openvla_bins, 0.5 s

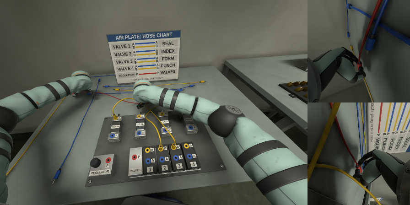R 66 -16 570, 67 52 54, 0 -72 69, 1, tips 13 29 89, 17 49 91, 5 37 54. L -485 -50 627, -66 67 35, 34 68 -65, 3, tips 15 -27 90, 15 -49 92, 5 -37 54. Base. Head 9 33. Camera 419, -3 -69 -73

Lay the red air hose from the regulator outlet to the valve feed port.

124 88 68 129 94 161 0 128 126 130 127 130 130 128 129 127 164 95 70 128 166 108 0 128 132 130 127 125 130 128 128 128 128 128 128 128 128
